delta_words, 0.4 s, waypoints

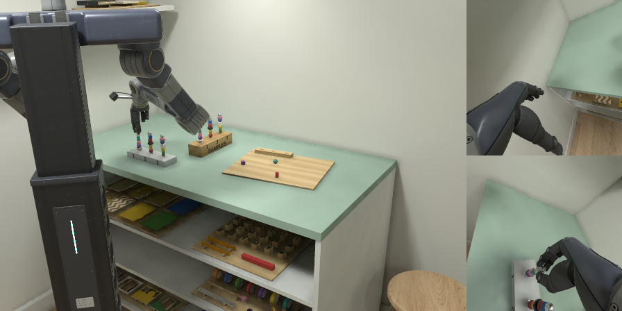R -406 563 1781, 0 100 0, -33 0 94, 7, tips 15 35 124, 24 57 126, 6 57 125, -10 43 56, -22 42 51. L -723 437 1651, 0 100 0, 17 0 -99, 96, tips 15 12 123, 21 -106 124, 4 -106 125, -13 -107 122, -28 -104 102. Base. Camera 683, -1 36 93, 100 2 0

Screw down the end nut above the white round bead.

R left 2 up 1 away 5 close 7t501516495i498491497m500493497r500500500l500500500 L right 0 B500500500
